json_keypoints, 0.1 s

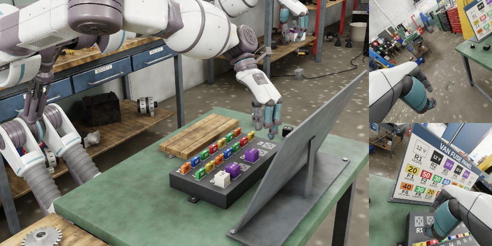R 777 133 105, 0 -1 -100, 86 -51 1, 24, tips 21 27 153, 22 88 155, 9 54 93. L 604 722 219, 1 0 -100, -100 4 -1, 8, tips 21 -38 153, 24 -78 155, 9 -55 92. Base. Camera 1239 -842 620, -55 72 -42, 81 59 -5
{"right": {"points": [776.7, 134.0, 224.6, 758.6, 143.8, 104.4, 796.0, 121.3, 104.8], "thumb": [21.1, 27.1, 153.4], "index": [22.4, 88.3, 155.0], "middle": [8.9, 54.0, 93.0]}, "left": {"points": [603.3, 722.8, 338.7, 590.2, 723.1, 218.6, 617.9, 721.9, 218.7], "thumb": [21.0, -38.1, 153.0], "index": [23.6, -78.0, 155.2], "middle": [9.0, -54.5, 92.3]}, "base": [0.0, 0.0, 0.000]}

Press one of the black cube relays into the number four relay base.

{"right": {"points": [777.3, 146.9, 224.6, 757.8, 153.4, 104.4, 798.4, 137.8, 104.8], "thumb": [21.1, 27.5, 153.3], "index": [22.4, 88.4, 155.0], "middle": [8.8, 53.8, 92.7]}, "left": {"points": [603.4, 722.9, 338.6, 590.3, 723.3, 218.5, 617.8, 722.0, 218.7], "thumb": [21.1, -38.3, 152.3], "index": [23.3, -77.9, 155.1], "middle": [9.0, -54.3, 91.6]}}
